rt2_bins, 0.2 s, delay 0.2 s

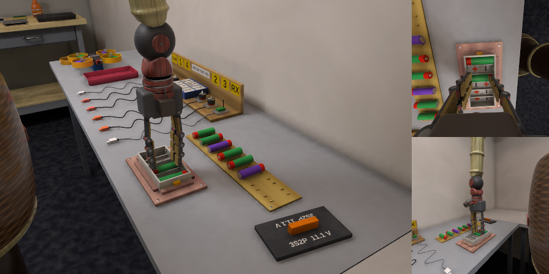R 458 -114 55, -2 1 -100, -97 22 2, 48. Camera 96 -689 463, 58 67 -47, 75 -66 -3

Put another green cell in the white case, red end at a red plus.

0 129 127 132 128 128 128 170
